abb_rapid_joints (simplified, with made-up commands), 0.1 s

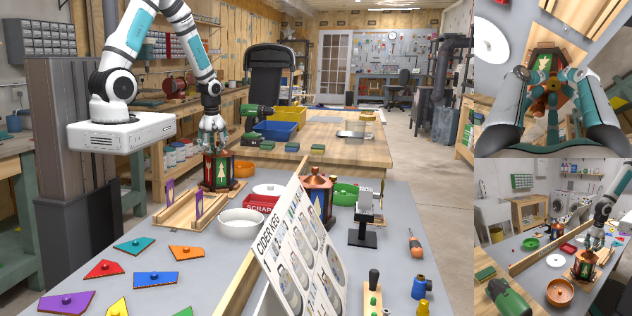R joints -64 22 129 8 23 -97, 236 390 185, 0 12 -99, -89 45 6, 34, tips 0 -25 146, 23 -8 146, 14 20 147, -15 20 146, -24 -8 146. Torso joints 791. Base. Camera 783 -1024 554, -29 92 -26, 95 30 1
MoveAbsJ [-63.7,21.9,129.2,8.3,22.8,-96.8], v10, fine, tool0;
g_MoveTo 33.6;
Set_thumb [0.0,-24.8,146.3];
Set_index [23.5,-7.6,146.3];
Set_middle [14.5,20.1,146.7];
Set_ring [-14.6,20.1,146.3];
Set_little [-24.3,-7.6,146.5];
Set_torso [790.6];
Set_base [0.0,0.0,0.0];

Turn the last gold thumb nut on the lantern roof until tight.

MoveAbsJ [-63.8,21.9,129.1,8.0,22.9,-122.1], v20, fine, tool0;
g_MoveTo 34.4;
Set_thumb [0.0,-25.1,146.0];
Set_index [23.6,-7.1,146.4];
Set_middle [14.9,20.3,145.9];
Set_ring [-15.2,20.5,146.8];
Set_little [-24.0,-8.1,146.0];
Set_base [0.1,0.1,0.0];
